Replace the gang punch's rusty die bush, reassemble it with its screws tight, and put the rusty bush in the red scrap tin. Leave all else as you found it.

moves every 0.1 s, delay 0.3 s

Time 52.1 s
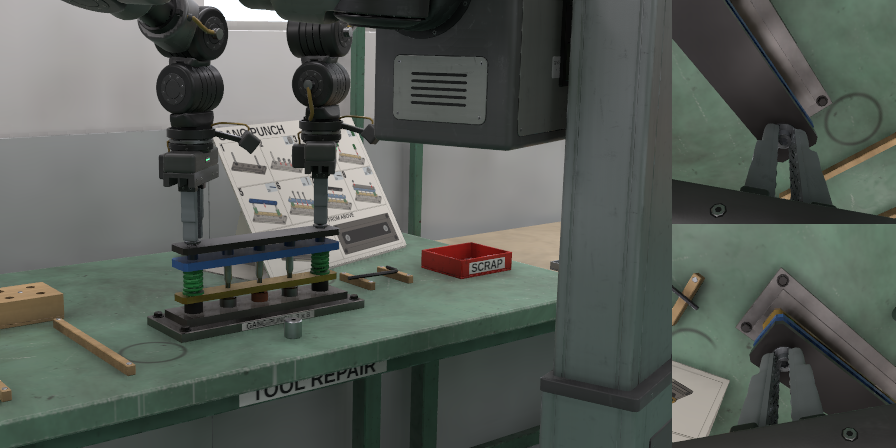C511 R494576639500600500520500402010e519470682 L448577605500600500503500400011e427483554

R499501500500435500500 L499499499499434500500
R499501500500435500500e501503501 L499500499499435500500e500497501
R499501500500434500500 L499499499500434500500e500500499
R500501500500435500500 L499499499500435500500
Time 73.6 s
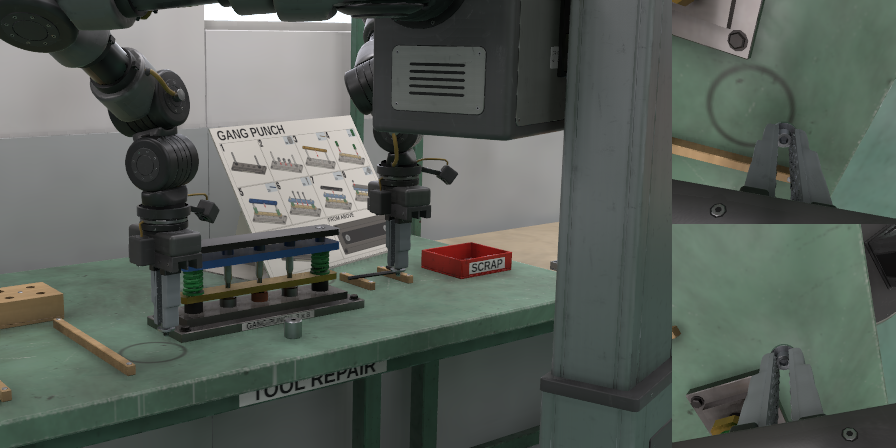C511 R527597633501600499539499408010e525499688 L444602569500600499562499422011e418494528

R501515500500503500500e505513500 L500510500
R500514500e505512501
R500508500
R500504500
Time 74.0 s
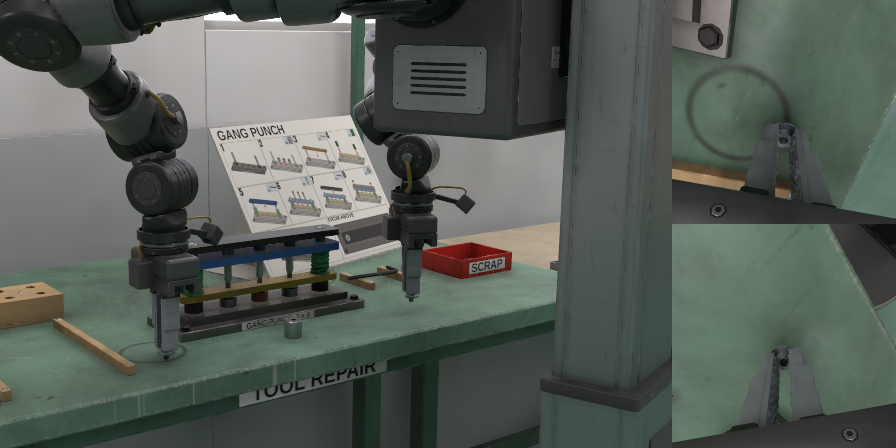C511 R530605632500600500523500403010e528508688 L444607568500600499560499420011e419498528

hold
hold
R499501500500501500516 L500501500500500500515
hold
hold
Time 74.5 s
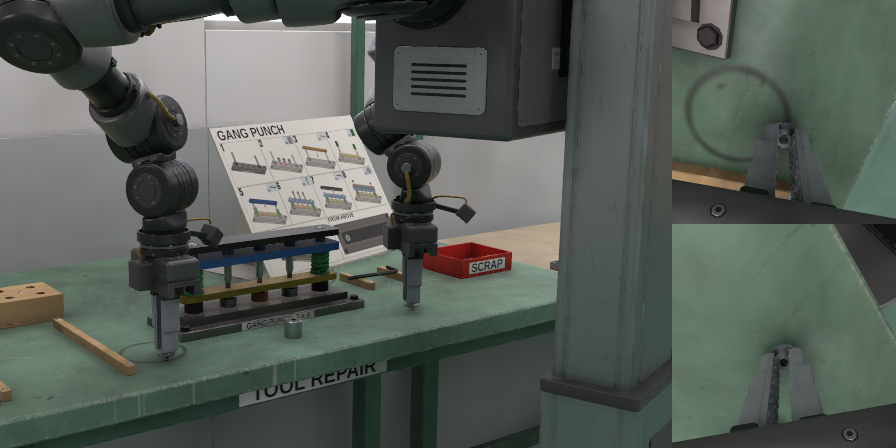C511 R530607632500600500523500403010e529510688 L444607568500600499560500420011e419498528

R500500500 L500500500
hold
hold
R500495500 L500494500
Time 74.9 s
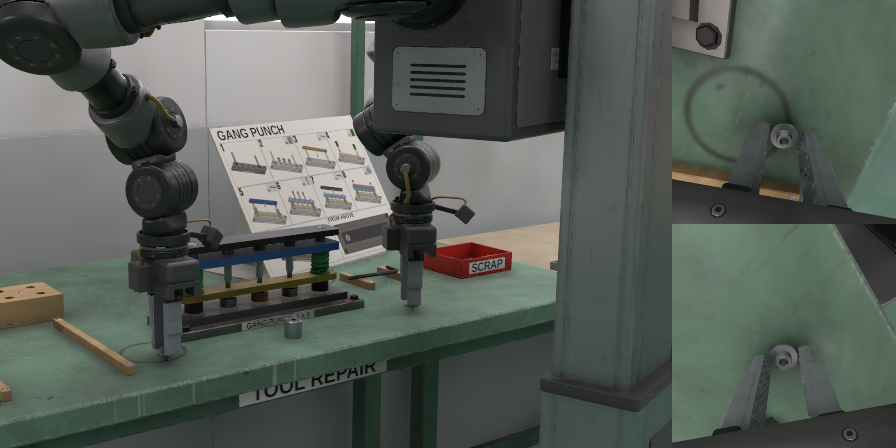C511 R530607632500600500522500402026e529510688 L444607568500600499560499420026e419498528

R500486500 L500485500
R499477501500504500503 L500473503500500500504
R500471503500512500500 L500465507
R499471507500526500508 L501457519500500500517
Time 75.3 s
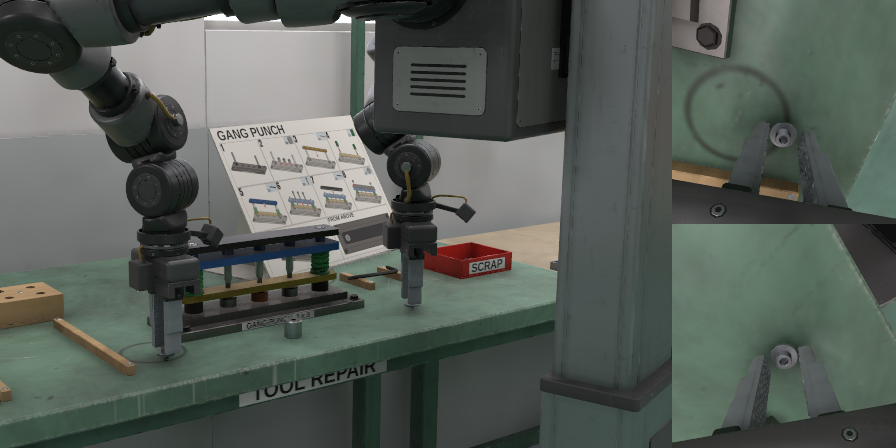C511 R530605632500600500522500402026e528508688 L444605568500600500560500420026e419497528

R499475512500541500500 L502452531
R499480516500552500508e509471513 L503449542500501500505e509460530
R499482518500557500500 L506450547
R498482518500558500509 L513459550500500500507
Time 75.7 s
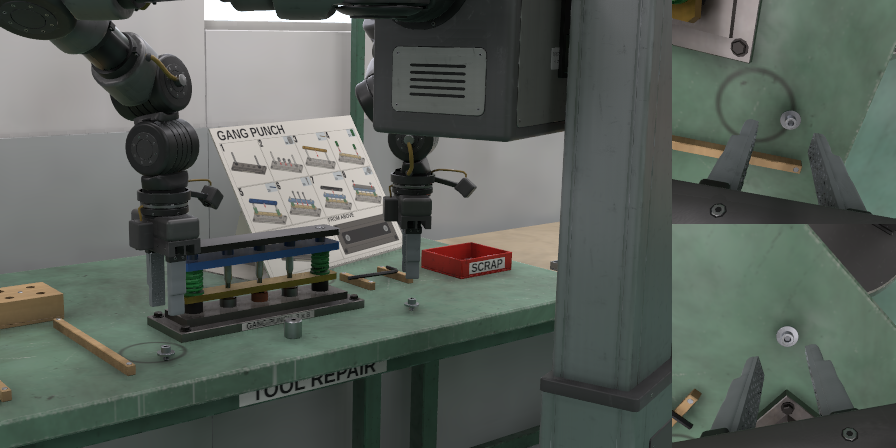C511 R530594635500600500490500401037e528498690 L444589574500600500560500420046e418485531

R498481516500558500500 L525474551
R498481516500558500508 L535488553500500500507
R498481517500559500500e517474511 L543496556e533500561
R498482518500559500500e516473510 L544501556e537501559
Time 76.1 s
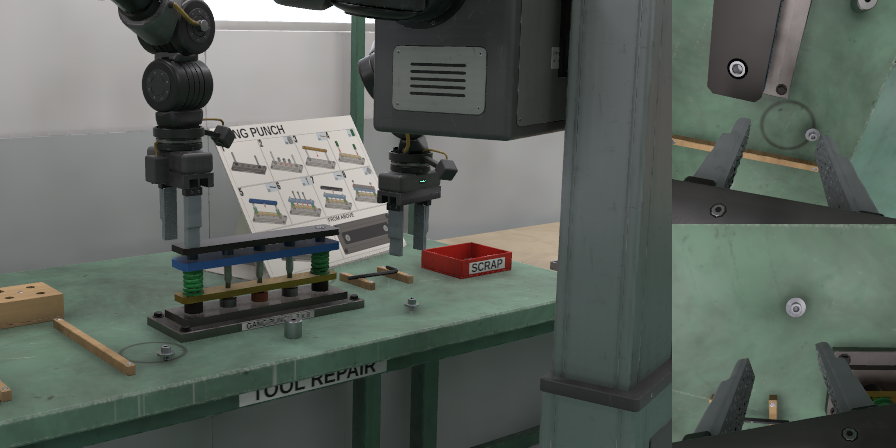C511 R529587642499600500423500437054e533488695 L449573594500600500560500420057e424474547

R498481518500559500500 L541502552e537505552
R499481516500558500500 L532508540e529511538
R497481516500558500500 L521516525
R497483514500551499500 L509523511
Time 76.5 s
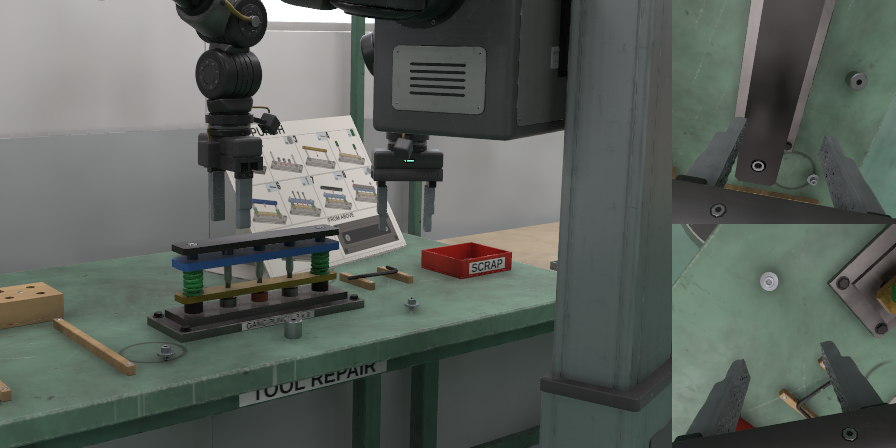C511 R528579649499600500401499511062e539478699 L465572615500600499560500420064e437474569

R497487511500541499500 L502525503
R499491507500527500500 L499520500
R500496503500513500500
L500502500500500500460
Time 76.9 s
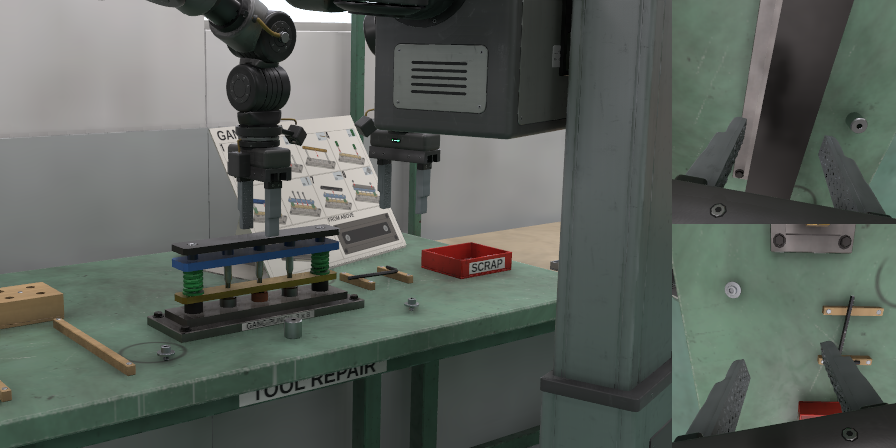C511 R527573654500600500432500573062e546470702 L471580622500600500560500420064e443481577

L501500500500500500460
L500500499500500500460
L499500499500500500460
L499500499500500500460
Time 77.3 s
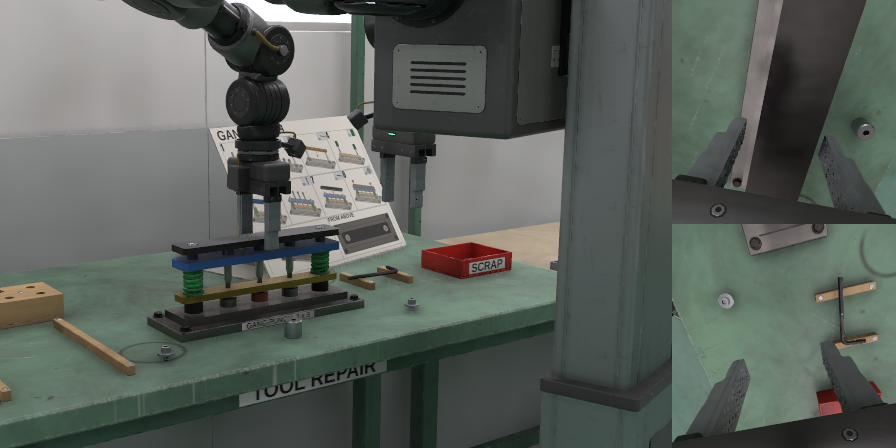C511 R527572655500600500441500580062e547469702 L471582622500600500560500420063e443483577

L499500500500500500490
L499500500500500500490
L499500500500500500490
hold
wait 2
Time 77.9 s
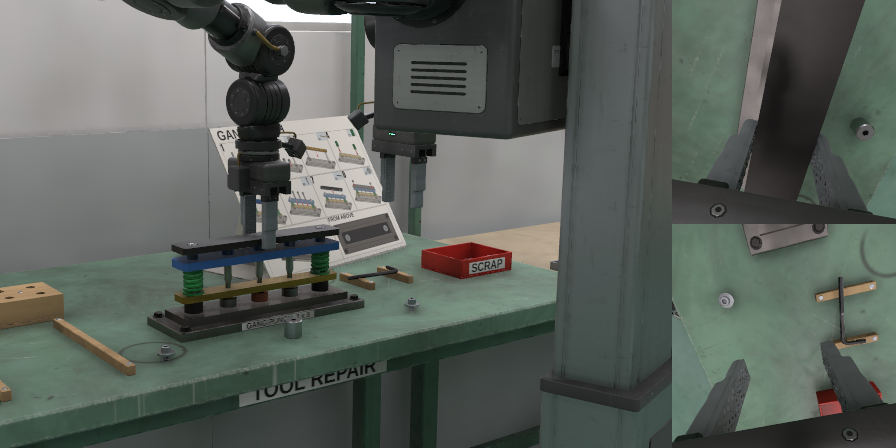C511 R527572655500600500440500580062e547469702 L471582622500600500560500420046e443483577

hold
hold
hold
R499501500
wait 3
L499492500
L498485499
L493481494
R499500498 L484484487
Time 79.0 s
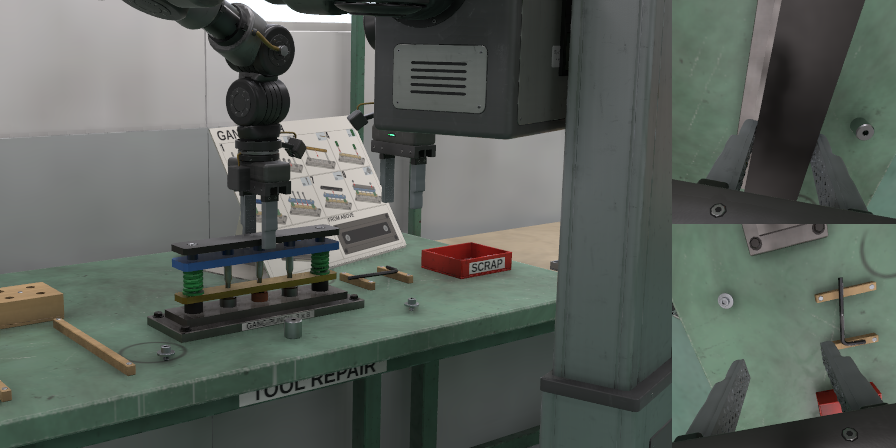C511 R527572655500600500440500580062e547470702 L471582622500600499559499420046e443483577

R492499493500500501500 L472490476
R481499487499500502500 L463494469e473489466
R465500480498500502500e472498485 L454497461e470492458
R453500473498500503500e463499479 L450499458e470494454
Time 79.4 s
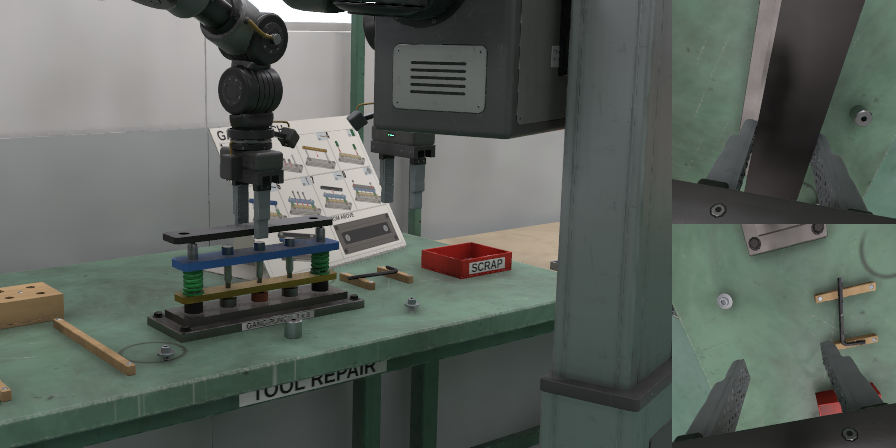C511 R526572655500600500440500580062e546470702 L465578618500600500559500419046e438480571

R442499467497500504500e457500473 L448502455e472497451
R438499463497500505500e458503471 L448503456e475497451
R436500462496500505500e459505469 L453506460e482501456
R436500462496500505500e461506467 L457510463500499501500e485504460
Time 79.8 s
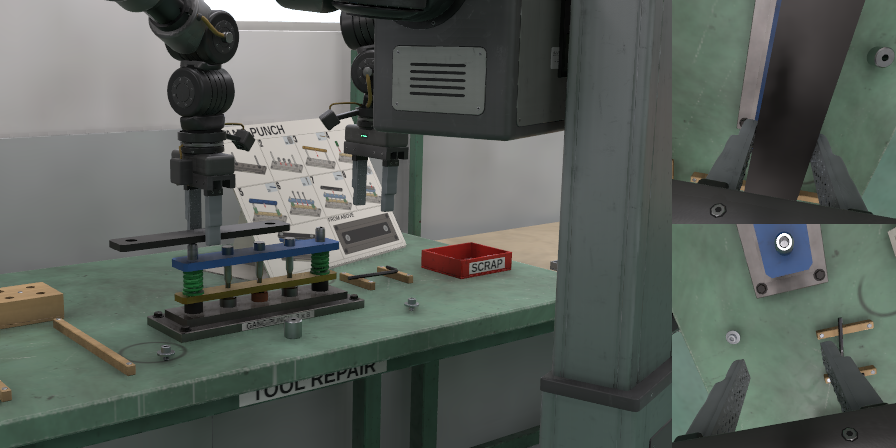C511 R509572645496600497440500580062e533469694 L446579602500600500559500419046e427478553

R438499464497500505500 L461515467e489506468
R441501466497500505500 L461521467
R453507473498500504500 L462527468
R469516483498500503500 L463527469
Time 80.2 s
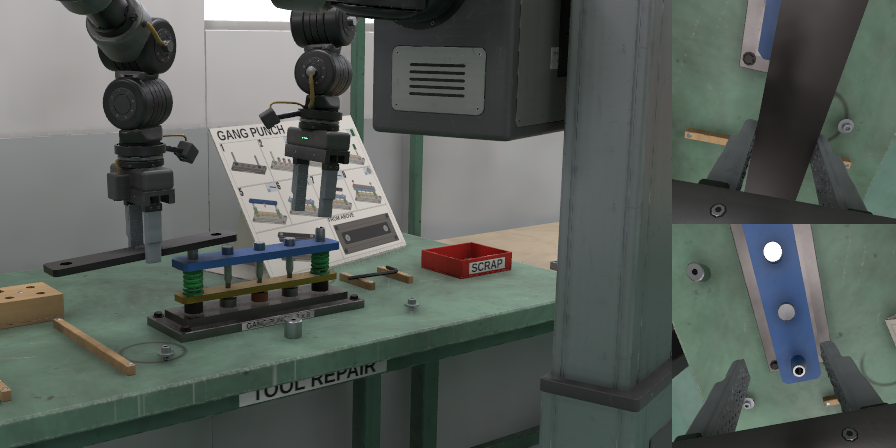C511 R484572630490599492440500580062e517471681 L429582588501600501559500420046e420479536

R486526492 L465527472
R496533498 L467525474e497522477
R501532501 L469523475
R502525501 L472520477
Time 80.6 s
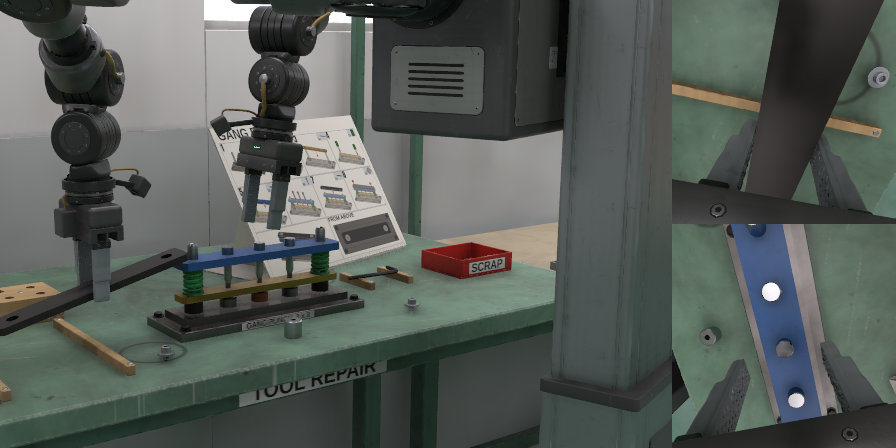C511 R470578622487599490440500580062e510478673 L414594575500600500560500420046e418486527

R501514500 L478516482
R501506499500500501460 L485513487
R501500500500500501460 L493511494
R502500501500500500460 L497510497
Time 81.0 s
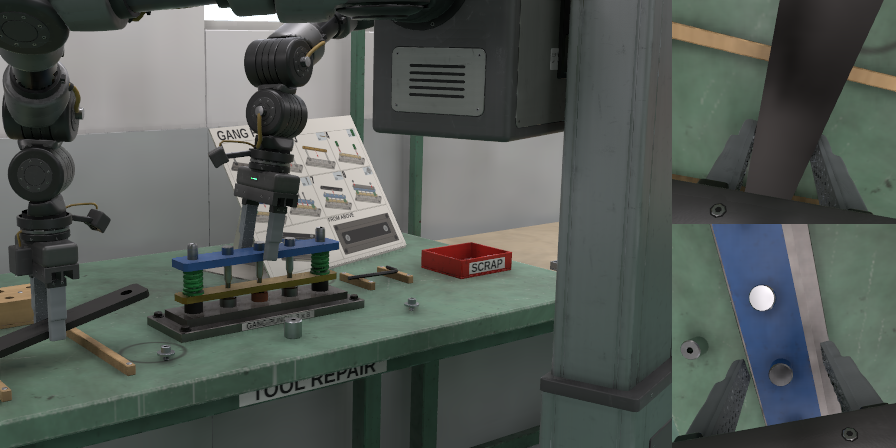C511 R470588622487599490440500580062e509487672 L403604566499600499560500420046e417494521

R500499501500500500460 L499506498
R500499501500500500490
R500499501500500500490
R500499501500500500490
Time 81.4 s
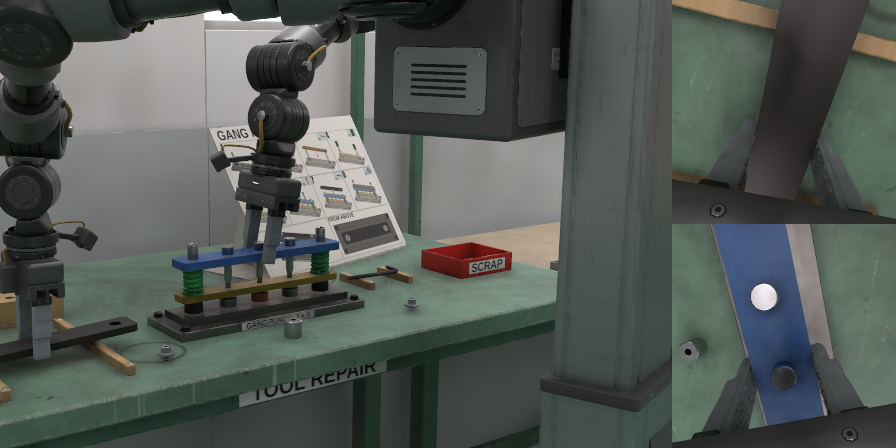C511 R470588622486598489440500580046e509487672 L401608564499600499560500420046e418497522

L501498501
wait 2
R500494501e499492499
R500487501
R500478501
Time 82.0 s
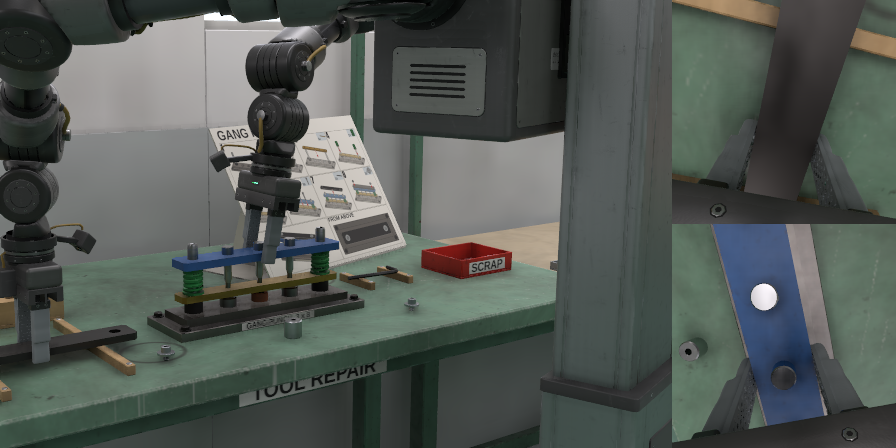C511 R470588622486598489440500580046e509487672 L400608564499600499560500420046e418497522

R500471501 L501501500500501499518
R500468501
R500463501 L502499500
R500463501 L502491500500500500500
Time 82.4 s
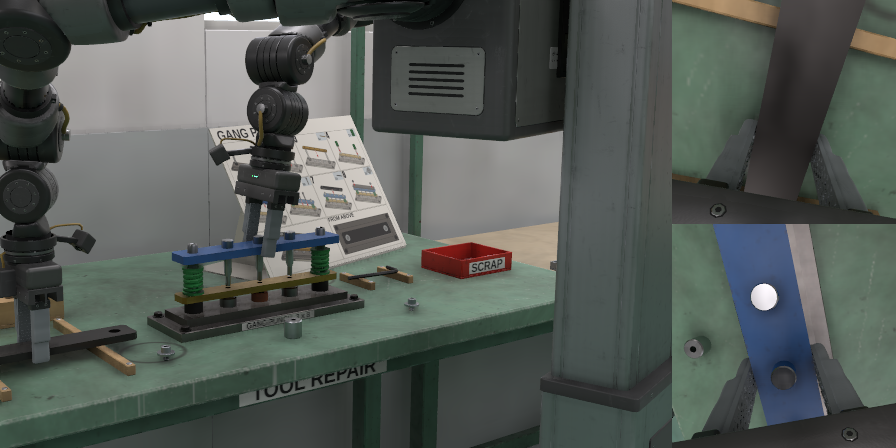C511 R470583622486598489440500580046e509482673 L400608564499600499560500420046e418497522

R500465500 L502480501
R504471501e506479503 L506470503
R507475503e507482504 L513465508
R513481508e510485508 L525461519
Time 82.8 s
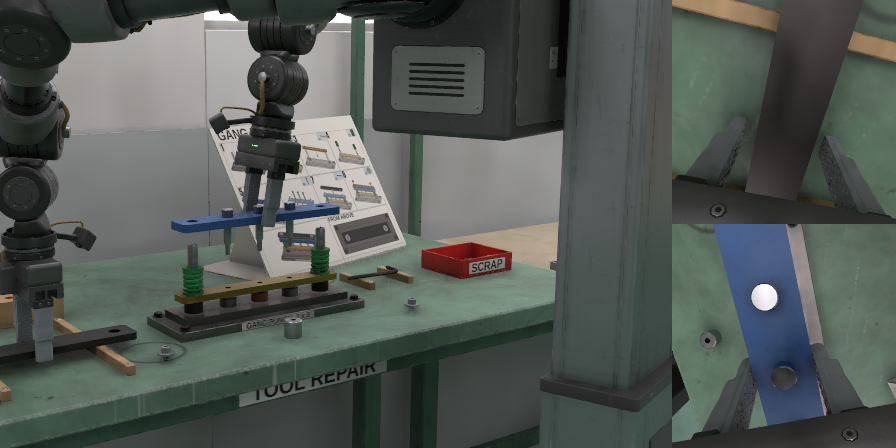C511 R470571623486599490440500580046e511474674 L401605565500600500560500420064e417495521

R518486513e514488513 L535459530
R526492519e520493520 L543458537
R533495524e525496524 L546459538
R538497527e531497529 L548463538
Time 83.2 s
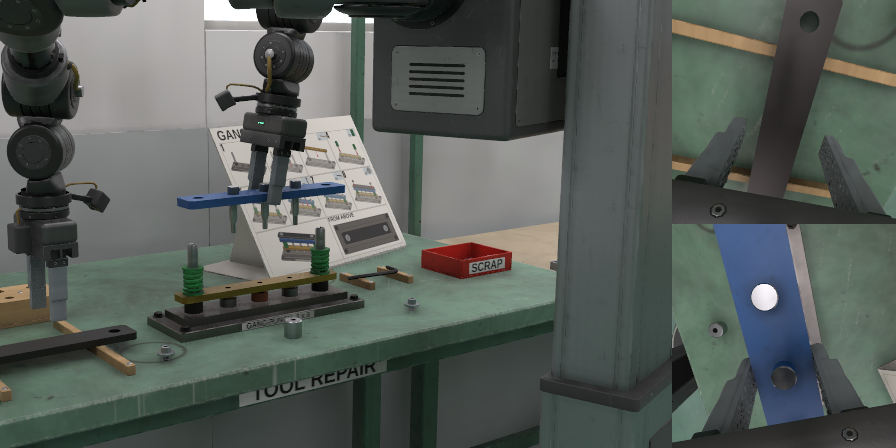C511 R474565625486598490440500580046e515468677 L409591571499600500560500420064e417485522

R540497528e534498529 L550469540500500499495
R541497528e536498527 L552478541
R541498529e539498527 L553484542500500499490
R541498529e543496527 L555492543500500500500
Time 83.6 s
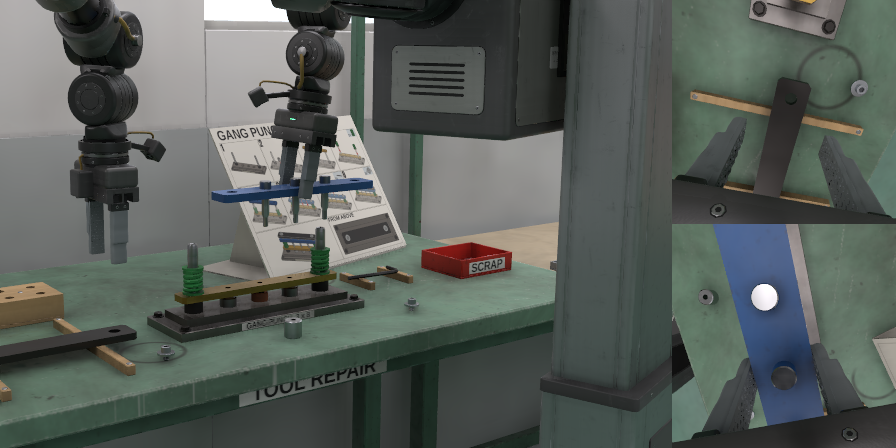C511 R488565635485598489440500580046e526468688 L427576587499600500560500420064e419477534

R541498529e545496524 L556496544
R541498529 L557500544
R541497528 L556500544e533502553
R540497527 L550502539
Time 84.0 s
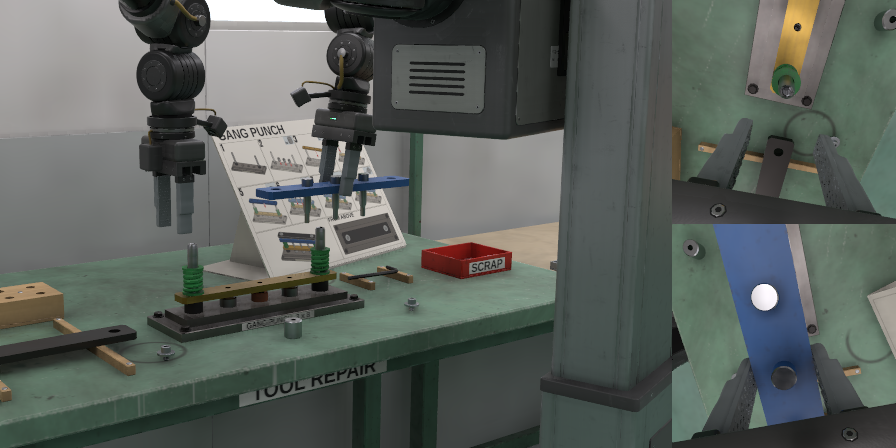C511 R503566647486598489440500580046e542468699 L447572604499600500560500420054e427476554

R537498525 L540506531500500500497
R533498523 L526516519501500500497
R529497520 L513525509
R524496516 L503532501
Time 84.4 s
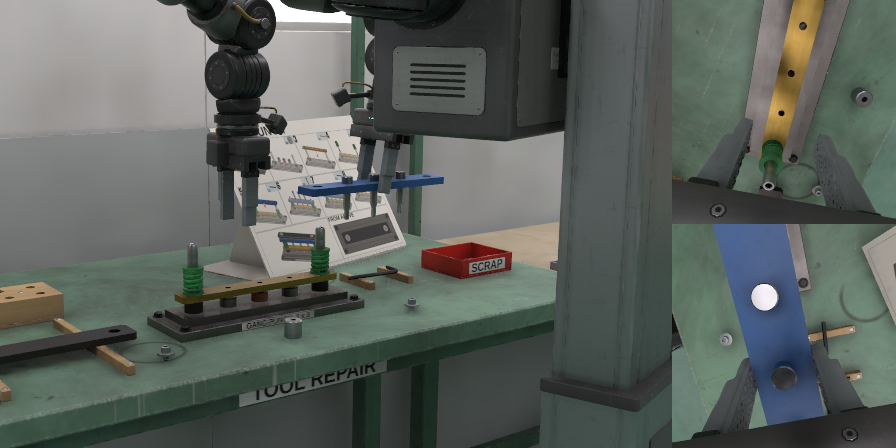C511 R519566659486598489440500580046e563469707 L467573620499600499560500420054e439478572

R519496512 L500536499
R515496510 L500537498
R512497508 L500537499
R507497504e510496500 L500532499500500500500
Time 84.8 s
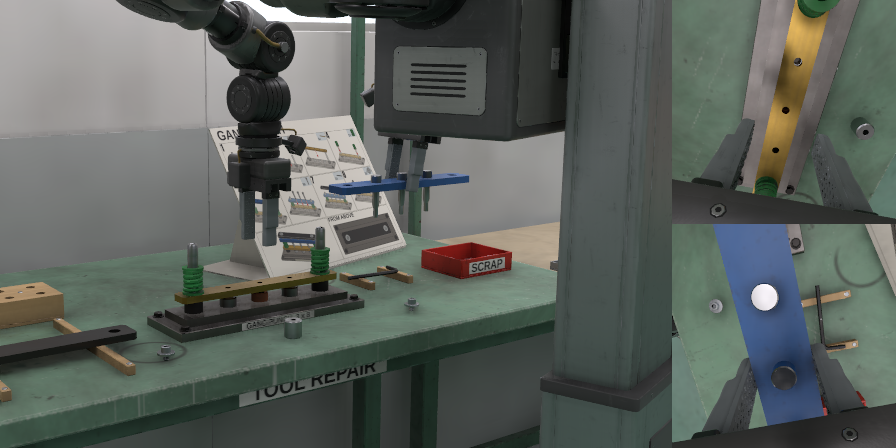C511 R529567666486598489440500580046e579472710 L470585623499600500560500420051e443487576

L500525499
R500495499 L500513499
L500506498501500500460
L500500499501500500460
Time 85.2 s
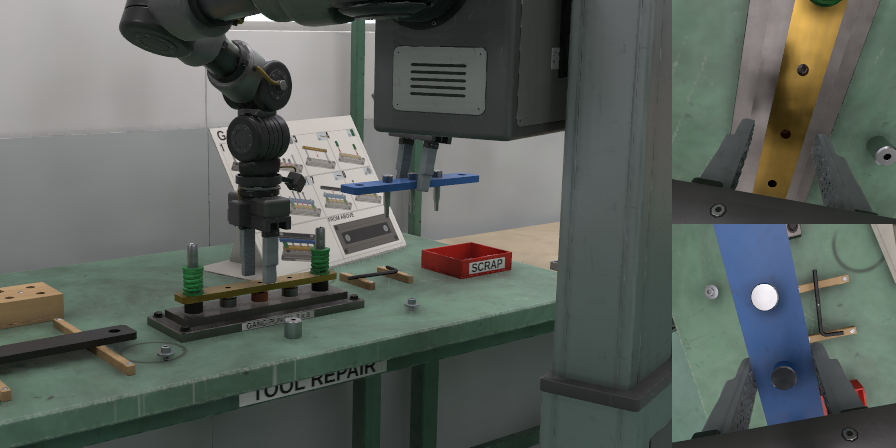C511 R532567668486598489440500580046e583472711 L471598623500600500560500420051e445497577

L500499499500500500460
hold
L500499499500500500463
hold
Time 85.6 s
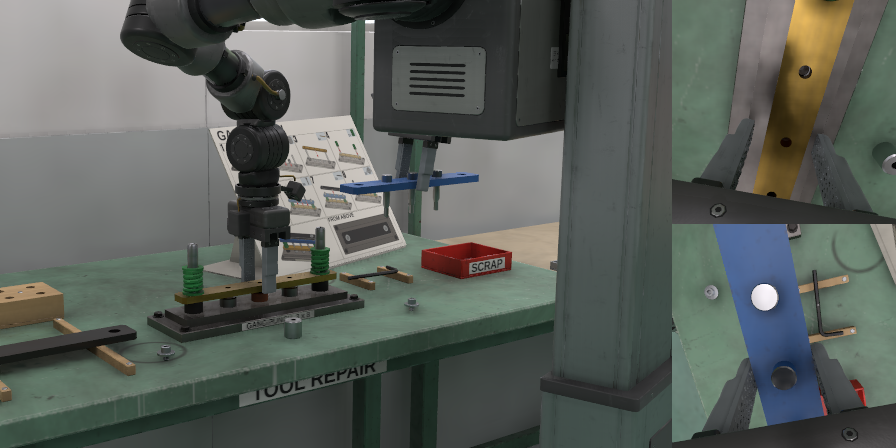C511 R532567668486598489440500580046e584471711 L470599622500600500560500420037e445498577

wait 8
L500491500
L500483500
R500495498 L500473500
L500468500
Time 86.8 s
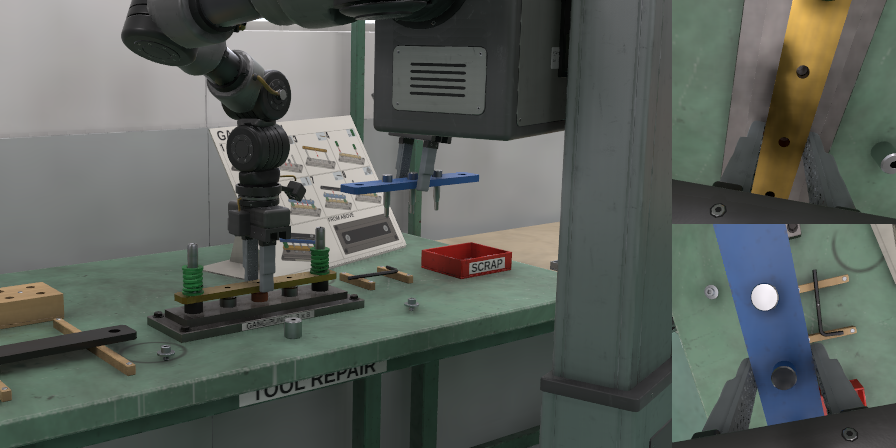C511 R532567668486598489440500580046e584471711 L471599622500600500560500420034e445498577

L500466500
L500466500
L500466500
L499465501
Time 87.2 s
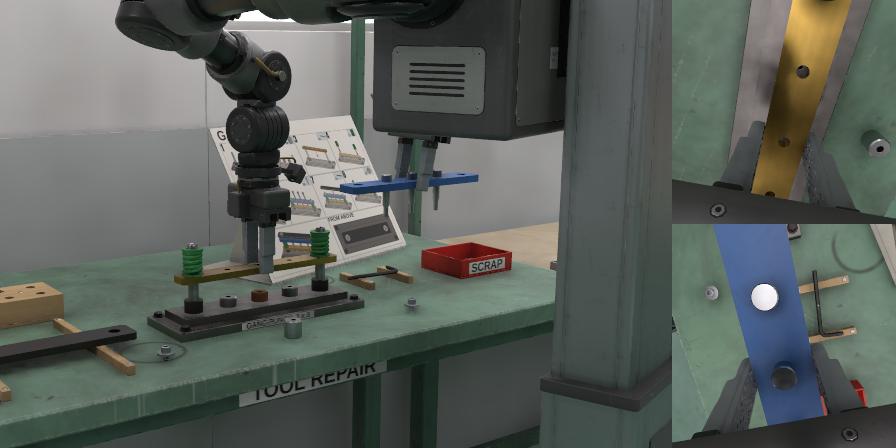C511 R532567668486598489440500580046e583471711 L471589622500600500560500420034e443491576

L495468504
L489474509
L478485518
L469493526
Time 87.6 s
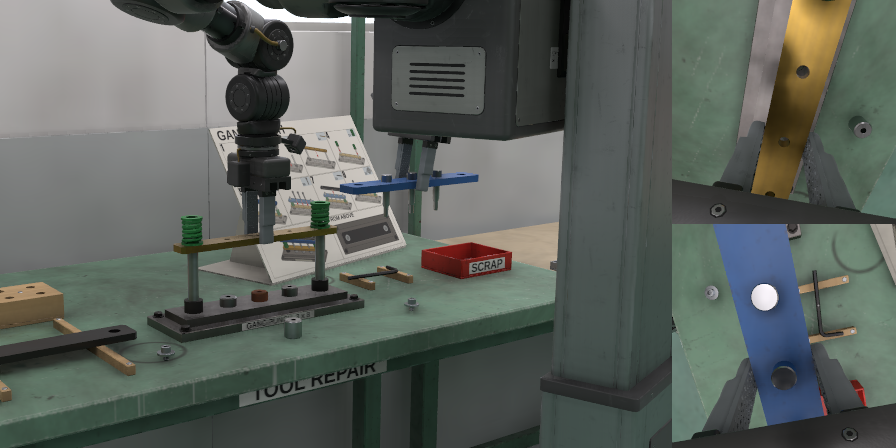C511 R532567668486598489440500580046e583471711 L470578623500600500560499420034e442483575

L462500531
L462505531
L470516524
L482526515
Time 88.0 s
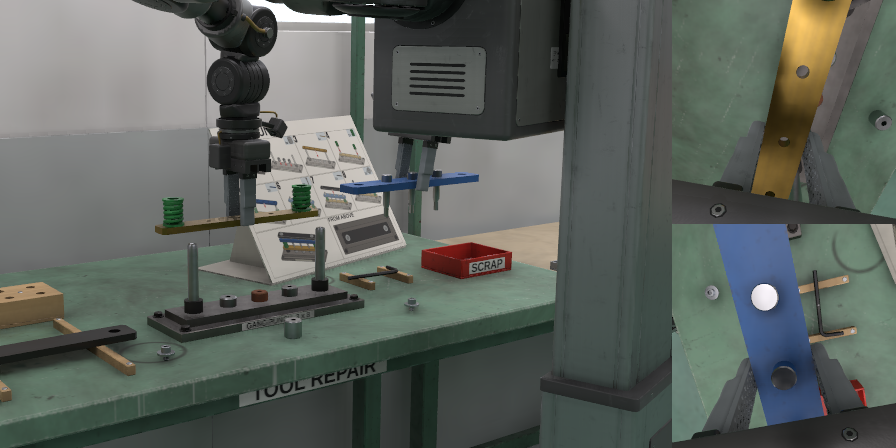C511 R532567668486598489440500580046e583471711 L459576632501600499559499420034e444482578

L493539506
L498545501
L501547498
L501541498e511531506
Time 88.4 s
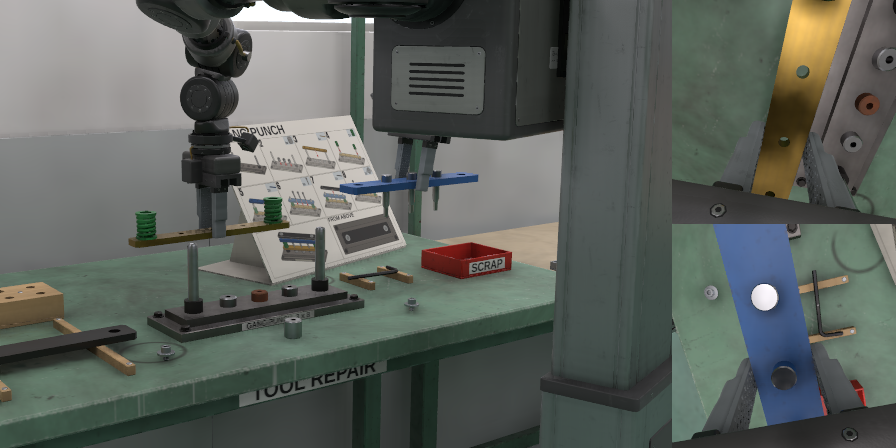C511 R532567668486598489440500580046e583471711 L450586640500600500560500420034e451490584

L501532498e510528505
L501524498
L501515499
L502511498
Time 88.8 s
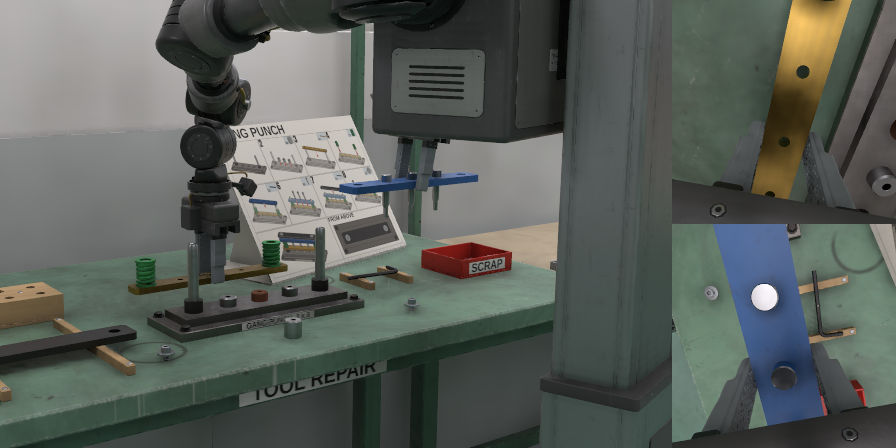C511 R532567668486598489440500580046e584472710 L450604640500600500560500420034e456504586

L501504498
hold
L500497499
hold
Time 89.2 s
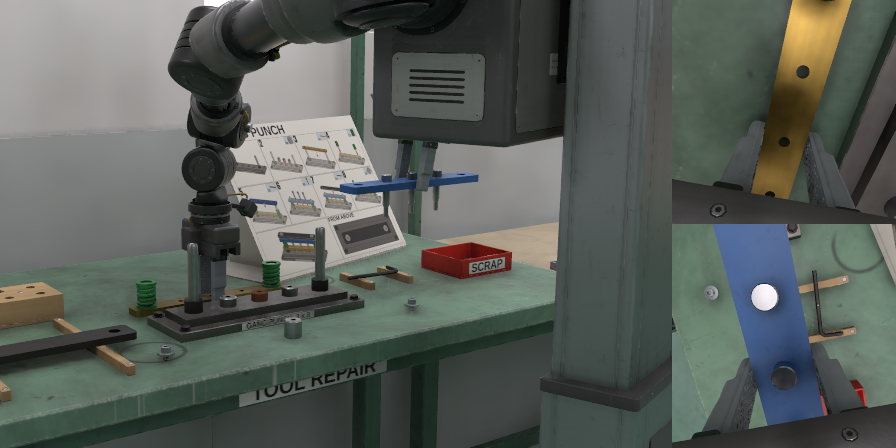C511 R532567668486598489440500580046e584472711 L450610640500600500560500420034e459510586

hold
L501500499500500500518
hold
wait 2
L500494499
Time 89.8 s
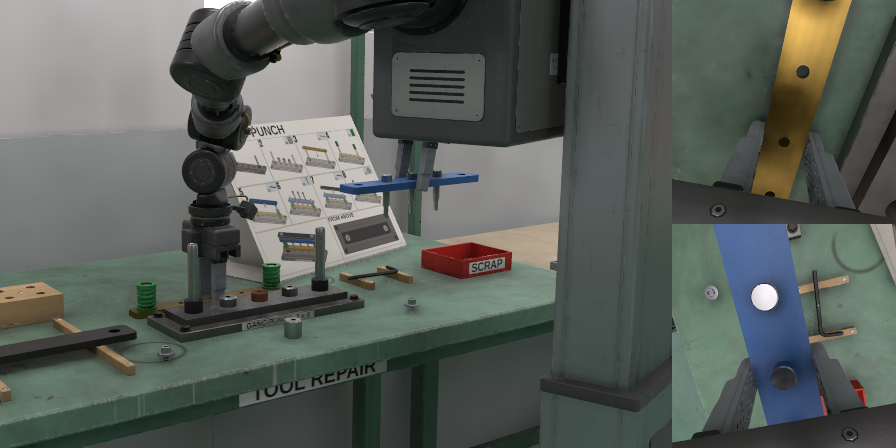C511 R532567668486598489440500580046e584472711 L450611640500600500560500420041e460510587

L500484499
L504473498501500500496
L510465496
L520463491500500500493
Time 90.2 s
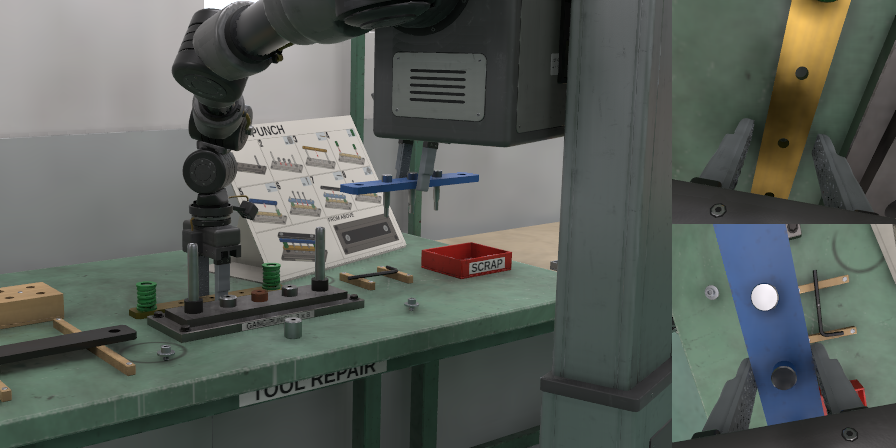C511 R532567668486598489440500580046e584472711 L450609640500600500560500420052e458508586

L530466485
L537476476
L535488466
L530497463e482498483
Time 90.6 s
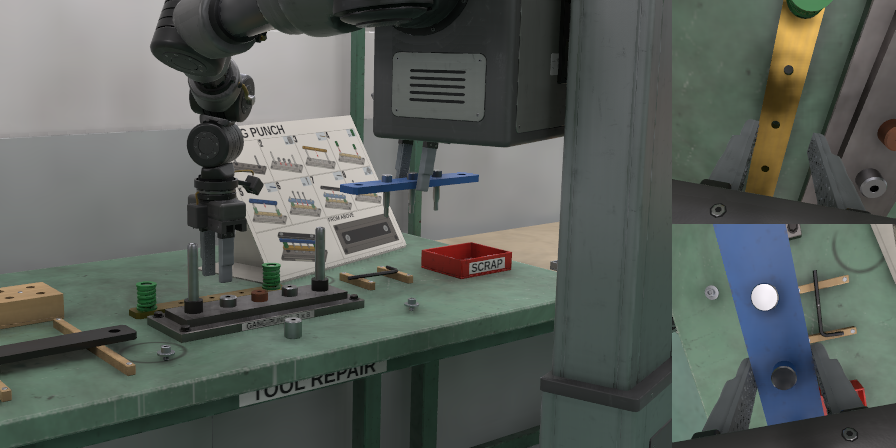C511 R532567668486598489440500580046e584472711 L455596638500600500560501420044e450498582

R500495499 L522500468500500499500e487499488
L514500479
L507500490
hold
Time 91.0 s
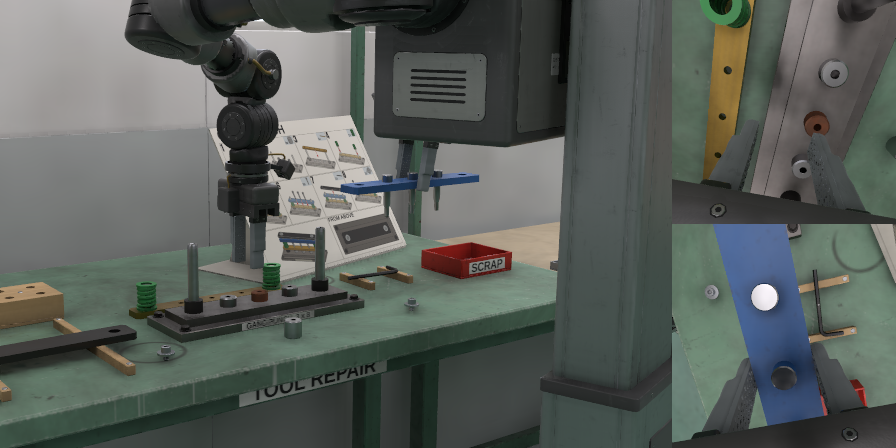C511 R532567668486598489440500580046e584472710 L468592626499600501560501420044e443496576

hold
hold
hold
hold
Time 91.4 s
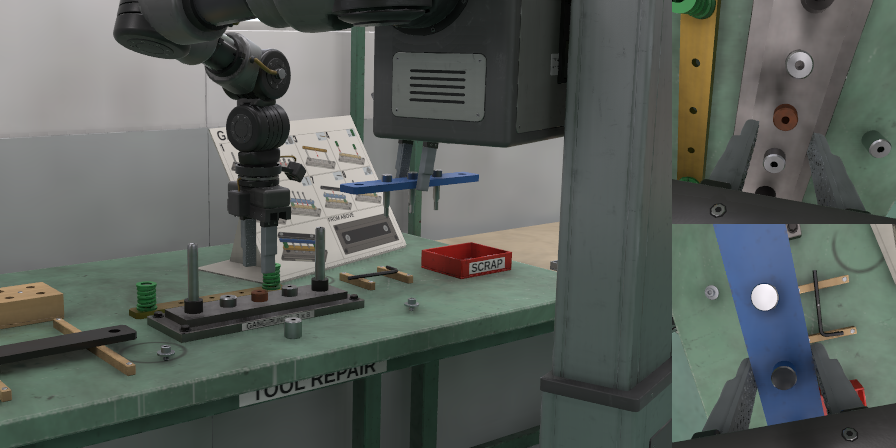C511 R532567668486598489440500580046e584472711 L471592623500600500560500420044e442496575

L500500498
L501499498
hold
L500499498
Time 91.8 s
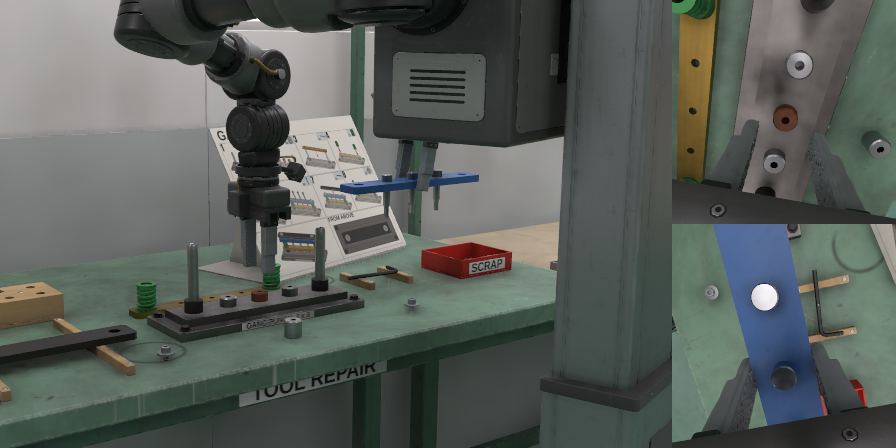C511 R532567668486598489440500580046e584472711 L471592623500600500560500420044e442496575

hold
hold
L501507499
L501515499
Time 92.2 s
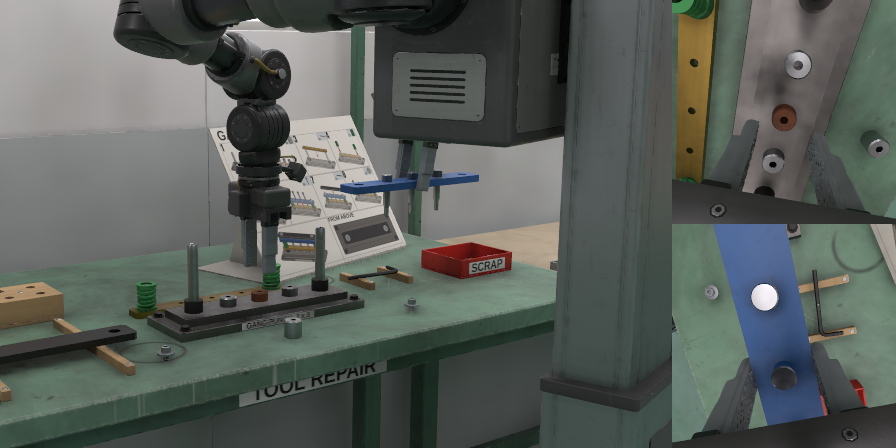C511 R532567668486598489440500580046e584472711 L471592622500600500560500420044e442496575

L501520499
L500520499
L500518498
L500516498
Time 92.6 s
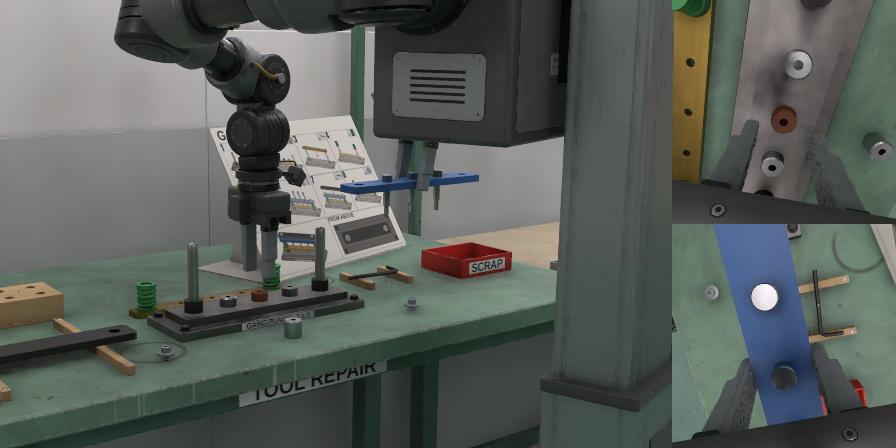C511 R532567668486598489440500580046e584472711 L471596622500600500560500420044e443500575

L500509499
L500504499
hold
L500499499500500500460
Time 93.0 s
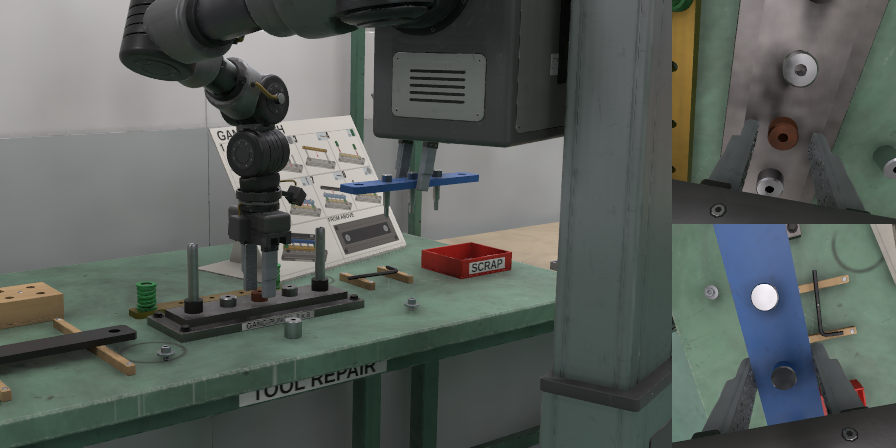C511 R532567668486598489440500580046e584472711 L471603622500600500560500420044e444504576

L500499499500500500460
L500499499500500500460
L500500499500500500468
hold
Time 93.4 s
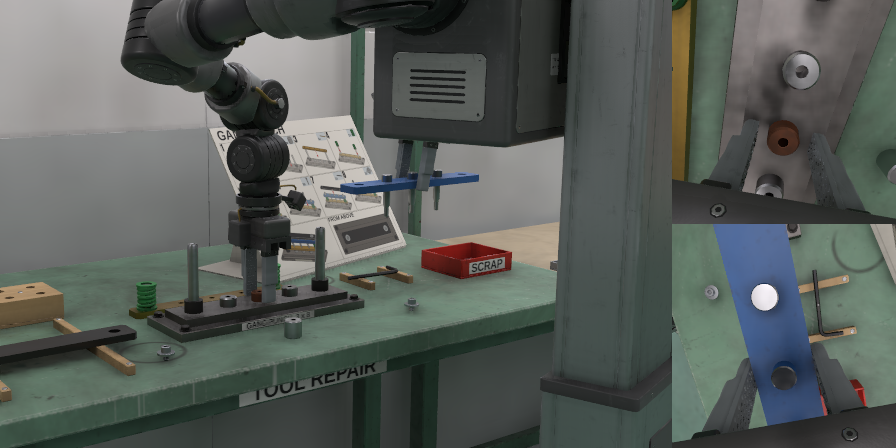C511 R532567668486598489440500580046e584472711 L471603622500600500560500420032e444504576

hold
L500498499
L501491499
L502484498
L507480495
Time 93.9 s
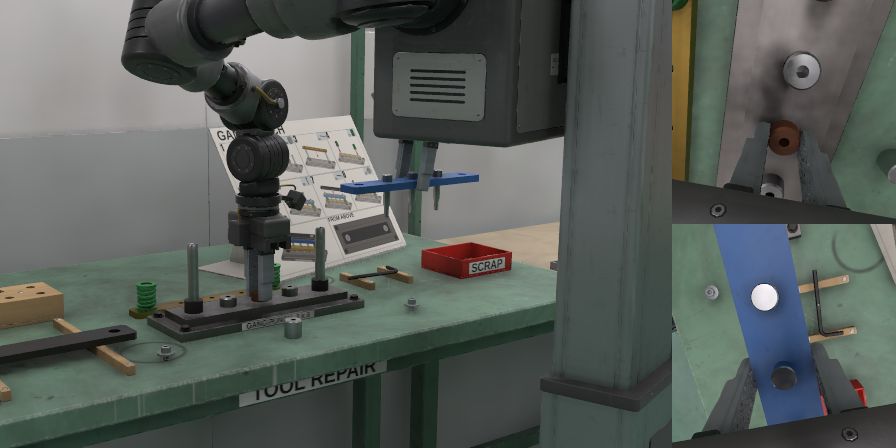C511 R532567668486598489440500580046e584472711 L471603622500600500560500420025e444504576

L516484491
L530494484
L544507477e509510507
L551514473
